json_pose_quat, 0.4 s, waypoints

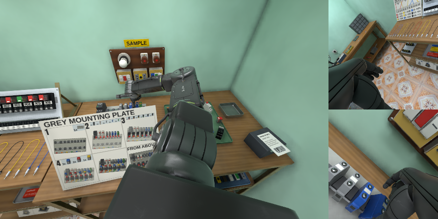R 424 -648 865, 0 0 -100, 39 -92 0, 45, tips 13 -1 104, 13 77 105, 5 37 62, -8 34 56, -18 33 50. L 507 257 1162, 0 0 -100, -100 0 0, 81, tips 13 10 103, 18 -89 104, 3 -90 105, -11 -90 102, -24 -88 86. Base. Head -75 43. Camera 74 -81 1406, 19 -71 -68, -97 -26 0
{"right": {"position": [0.424, -0.648, 0.865], "rotation": [0.001, 0.980, 0.198, 0.000], "gripper": 0.045, "thumb": [0.013, -0.001, 0.104], "index": [0.013, 0.077, 0.105], "middle": [0.005, 0.037, 0.062], "ring": [-0.008, 0.034, 0.056], "little": [-0.018, 0.033, 0.050]}, "left": {"position": [0.507, 0.257, 1.162], "rotation": [0.000, 0.707, -0.707, -0.001], "gripper": 0.081, "thumb": [0.013, 0.010, 0.103], "index": [0.018, -0.089, 0.104], "middle": [0.003, -0.090, 0.105], "ring": [-0.011, -0.090, 0.102], "little": [-0.024, -0.088, 0.086]}, "base": [0.000, 0.000, 0.000], "head": [-1.309, 0.751]}

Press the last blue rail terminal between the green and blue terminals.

{"right": {"position": [0.422, -0.649, 0.862], "rotation": [-0.004, 0.980, 0.196, 0.012], "gripper": 0.044, "thumb": [0.013, 0.000, 0.105], "index": [0.013, 0.078, 0.105], "middle": [0.005, 0.036, 0.062], "little": [-0.017, 0.033, 0.050]}, "left": {"rotation": [0.000, 0.707, -0.707, 0.000]}}
